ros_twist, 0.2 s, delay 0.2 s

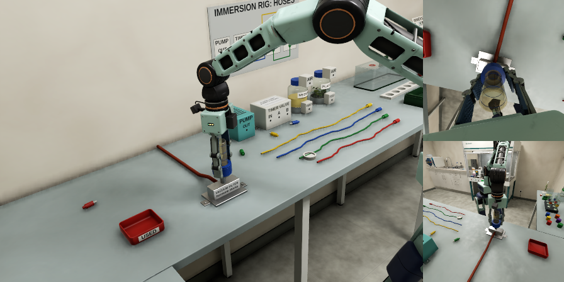R 590 -220 102, 0 0 -100, -37 -93 0, 56. Base. Camera 528 673 607, 9 -90 -43, -99 -5 -10

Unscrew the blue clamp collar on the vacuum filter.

twist: {linear: {x: 0.000, y: -0.001, z: 0.001}, angular: {x: 0.03, y: -0.01, z: 2.12}}
gripper: {position: 0.047}
cmd_vel: {linear: {x: 0.000, y: 0.000}, angular: {z: 0.00}}
